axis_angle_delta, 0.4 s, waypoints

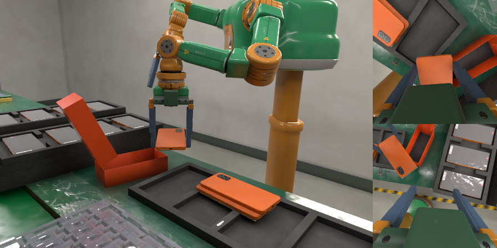R 356 59 206, 26 38 -89, 76 -65 -6, 80. L 321 310 97, 1 2 -100, 100 0 1, 75. Camera 317 967 331, -5 -96 -27, -100 5 1

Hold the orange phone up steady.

right position: 1.9 3.9 -6.9; rotation: 0.26 -0.43 0.86 17.7
left position: 10.8 -9.4 1.2; rotation: 0.00 -0.04 -1.00 24.1; gripper: 6.4
